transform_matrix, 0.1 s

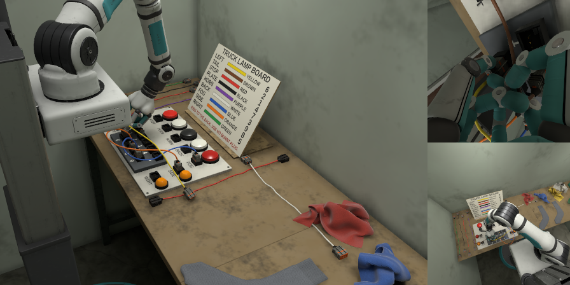R 280 337 72, -57 10 -82, 5 -99 -16, 16, tips 0 -20 151, 25 -9 108, -6 -5 132, -10 17 144, 20 6 92. Base. Camera -124 -1027 894, 41 73 -54, 87 -49 1
matrix: 0.820 0.051 -0.570 0.280 0.132 -0.986 0.101 0.337 -0.557 -0.158 -0.816 0.072; gripper: 0.016; thumb: 0.000 -0.020 0.151; index: 0.025 -0.009 0.108; middle: -0.006 -0.005 0.132; ring: -0.010 0.017 0.144; little: 0.020 0.006 0.092
base: 0.000 0.000 0.000

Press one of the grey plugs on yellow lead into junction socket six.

matrix: 0.821 0.052 -0.569 0.278 0.149 -0.981 0.126 0.337 -0.551 -0.188 -0.813 0.060; gripper: 0.002; thumb: 0.000 0.001 0.141; index: 0.026 -0.008 0.109; middle: -0.004 -0.005 0.133; ring: -0.002 -0.002 0.133; little: 0.019 0.007 0.094
